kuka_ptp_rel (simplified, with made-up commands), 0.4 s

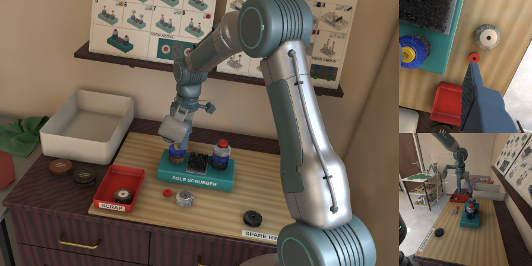R joints -27 35 96 0 49 -57, 542 263 199, 0 0 -100, -99 11 0, 68. Torso joints 330. Camera -409 270 855, 84 -5 -54, 1 -99 11

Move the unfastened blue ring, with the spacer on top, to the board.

PTP_REL {A1 0.97, A2 6.50, A3 -12.34, A4 0.01, A5 5.78, A6 -0.99}
